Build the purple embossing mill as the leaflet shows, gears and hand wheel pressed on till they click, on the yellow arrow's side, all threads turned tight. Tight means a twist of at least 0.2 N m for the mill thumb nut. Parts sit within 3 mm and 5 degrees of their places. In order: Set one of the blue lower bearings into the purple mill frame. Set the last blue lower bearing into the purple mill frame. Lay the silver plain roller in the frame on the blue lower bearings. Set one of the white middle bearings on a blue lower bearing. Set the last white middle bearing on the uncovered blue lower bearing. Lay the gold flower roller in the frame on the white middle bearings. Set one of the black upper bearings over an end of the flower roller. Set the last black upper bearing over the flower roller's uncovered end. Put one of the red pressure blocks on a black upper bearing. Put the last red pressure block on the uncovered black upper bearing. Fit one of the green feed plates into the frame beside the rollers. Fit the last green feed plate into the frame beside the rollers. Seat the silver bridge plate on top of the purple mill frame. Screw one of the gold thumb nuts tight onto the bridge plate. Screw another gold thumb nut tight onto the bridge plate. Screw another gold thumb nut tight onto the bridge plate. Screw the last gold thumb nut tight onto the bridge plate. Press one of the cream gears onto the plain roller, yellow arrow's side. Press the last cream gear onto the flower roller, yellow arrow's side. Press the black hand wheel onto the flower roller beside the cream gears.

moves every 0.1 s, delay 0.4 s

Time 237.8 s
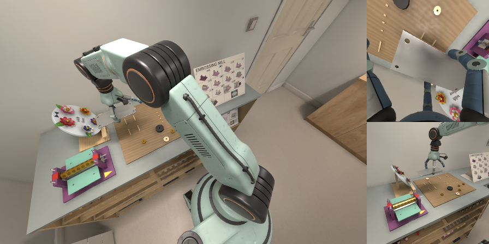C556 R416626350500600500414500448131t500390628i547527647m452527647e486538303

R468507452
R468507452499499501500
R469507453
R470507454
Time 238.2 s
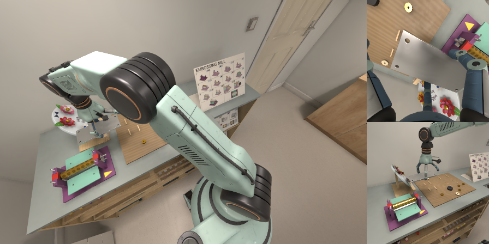C556 R402627328501600499415500448131t500390628i547527647m452527647e478540294

R473510459
R479513468
R488515482
R496515494
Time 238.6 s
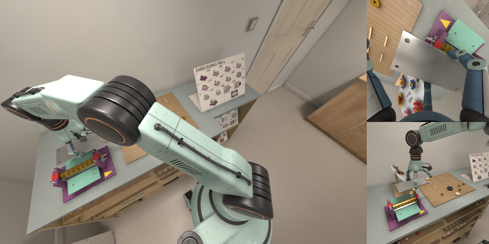C556 R388630307501600499415500447131t500390628i547527647m452527647e469547285

R500509500
hold
hold
hold
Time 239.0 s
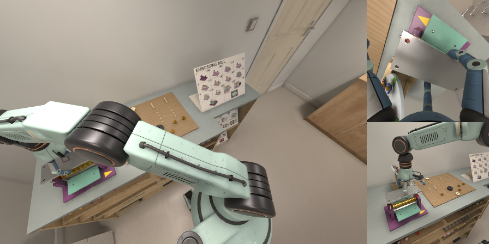C556 R379636293501600499415500447131t500390628i547527647m452527647e462555279

hold
R500502501500499501500
R500505501499499502500
R501506501499500502500
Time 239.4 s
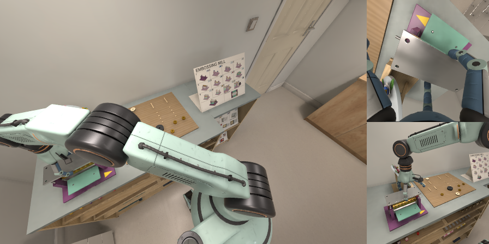C556 R379639293500600499415500447131t500390628i547527647m452527647e462556279

R501505501
R501502500500500501500
hold
R500498500
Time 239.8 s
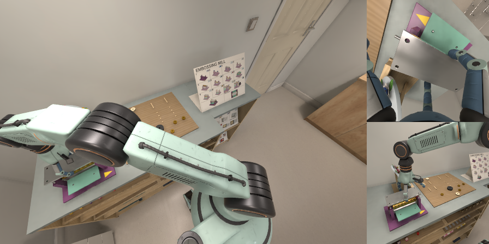C556 R378640293499600498416498446131t500390628i547527647m452527647e462555279

hold
hold
hold
R500499500499500501500
